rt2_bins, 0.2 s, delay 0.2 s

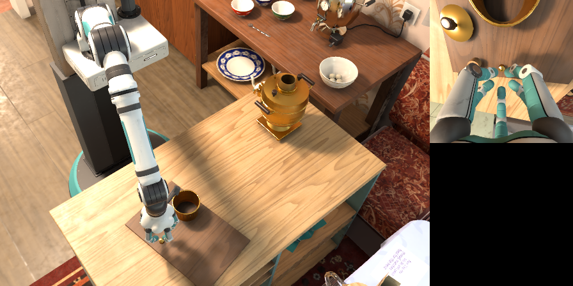R 666 -180 81, -1 0 -100, 83 -56 -1, 30, tips 0 -23 146, 22 -7 147, 13 18 147, -13 19 147, -22 -7 147. Base. Camera 1251 -443 1373, -47 38 -80, 61 79 2

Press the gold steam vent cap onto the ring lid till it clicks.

0 128 129 127 130 128 128 207 128 128 128 128 128 128 128 128 128 128 128 128 128 128 128 128 128 128
